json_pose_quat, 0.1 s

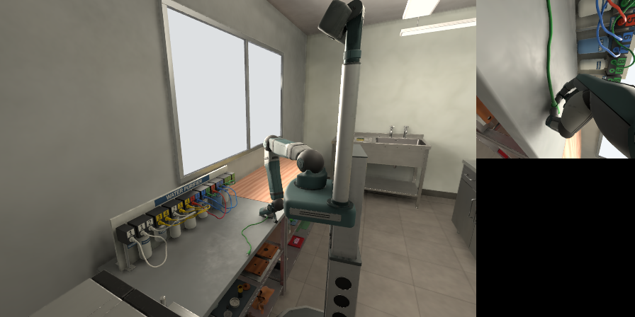R 337 -326 4, -9 -62 -78, 99 -13 -1, 1, tips 18 35 106, 19 59 108, 6 43 65. Base. Camera -6 1002 768, 37 -90 -25, -93 -37 -4
{"arm": {"position": [0.337, -0.326, 0.004], "rotation": [0.216, 0.707, 0.625, -0.252], "gripper": 0.001, "thumb": [0.018, 0.035, 0.106], "index": [0.019, 0.059, 0.108], "middle": [0.006, 0.043, 0.065]}, "base": [0.000, 0.000, 0.000]}

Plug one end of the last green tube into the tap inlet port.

{"arm": {"position": [0.339, -0.334, 0.029], "rotation": [0.218, 0.696, 0.631, -0.265], "gripper": 0.000, "thumb": [0.020, 0.053, 0.095], "index": [0.022, 0.041, 0.096], "middle": [0.006, 0.045, 0.063]}, "base": [0.000, 0.000, -0.001]}
